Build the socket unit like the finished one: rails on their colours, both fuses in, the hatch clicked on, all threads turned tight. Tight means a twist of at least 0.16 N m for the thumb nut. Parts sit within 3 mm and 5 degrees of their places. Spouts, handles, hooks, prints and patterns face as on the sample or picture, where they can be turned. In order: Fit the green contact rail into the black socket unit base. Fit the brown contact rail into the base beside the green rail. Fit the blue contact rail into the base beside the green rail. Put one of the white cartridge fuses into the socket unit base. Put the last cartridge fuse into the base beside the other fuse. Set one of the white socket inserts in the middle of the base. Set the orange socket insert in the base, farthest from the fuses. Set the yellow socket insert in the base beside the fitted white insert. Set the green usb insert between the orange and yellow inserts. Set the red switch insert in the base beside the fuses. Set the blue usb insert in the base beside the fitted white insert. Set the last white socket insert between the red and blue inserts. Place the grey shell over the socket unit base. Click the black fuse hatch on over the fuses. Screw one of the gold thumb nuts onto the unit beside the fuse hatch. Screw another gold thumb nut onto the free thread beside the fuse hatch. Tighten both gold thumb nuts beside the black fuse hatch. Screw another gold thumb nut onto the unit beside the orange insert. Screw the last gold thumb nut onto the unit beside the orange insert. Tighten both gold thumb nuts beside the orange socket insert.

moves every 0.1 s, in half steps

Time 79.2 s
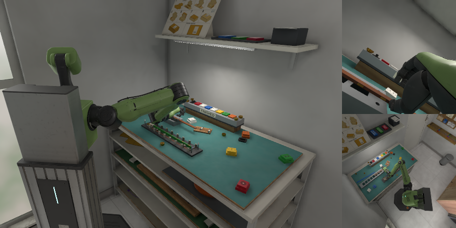C523 R517647579554571546554429545036t515522624i524573625m506572626r490540566e509581502

hold
hold
hold
R499498496
R499498492498502498500
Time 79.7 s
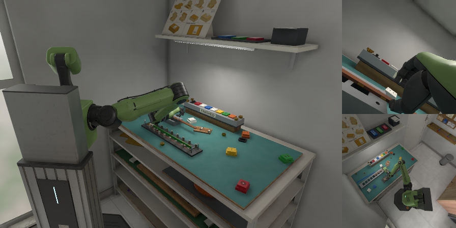C523 R517647579555571545554429545036t515522624i524573625m506572626r490540566e509581502

R499508492
R500518498
R500520502
R500518502
R502512500
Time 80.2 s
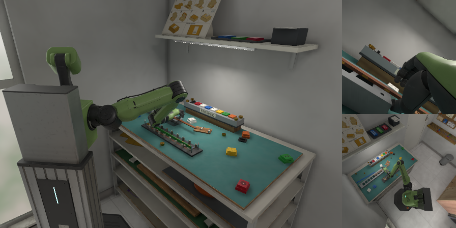C523 R517651578555571544554429545036t515522624i524573625m506572626r490540566e508581506

R504506501
hold
hold
hold
Rt500504500i500496500m500494499
hold
